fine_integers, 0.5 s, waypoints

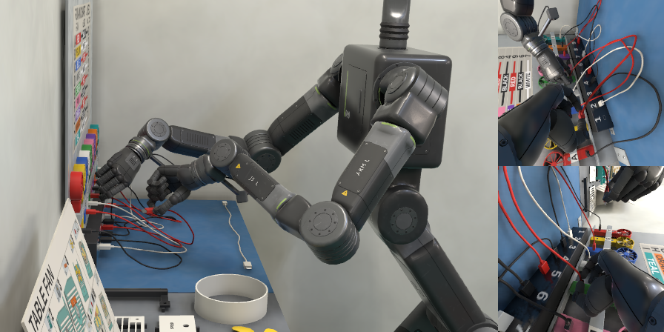R 654 -123 99, 76 4 -65, -5 100 0, 0, tips 20 37 104, 19 58 106, 7 44 69, -9 40 61, -21 39 56. L 530 49 120, 72 26 -64, -35 94 -1, 5, tips 17 -33 107, 20 -60 107, 6 -45 62, -10 -43 56, -22 -42 51. Base. Camera 551 1601 601, -15 -96 -23, -99 14 6
65430,-12291,9927,-606,22717,319,0,1961,3712,10414,1868,5840,10579,657,4375,6929,-942,3979,6147,-2143,3899,5616,52982,4943,12007,-4014,22382,1800,519,1650,-3258,10672,1952,-6017,10691,650,-4536,6211,-983,-4300,5566,-2245,-4250,5066,0,0,0

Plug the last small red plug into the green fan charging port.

56367,-12390,14465,-586,22720,295,1217,1696,2800,10660,1701,6605,10794,649,4352,7445,-941,3978,6560,-2156,3891,5966,53024,4938,11948,-4011,22384,1794,0,1797,-4268,10264,2032,-4992,10067,652,-4534,6220,-988,-4305,5566,-2218,-4245,5072,7,2,2
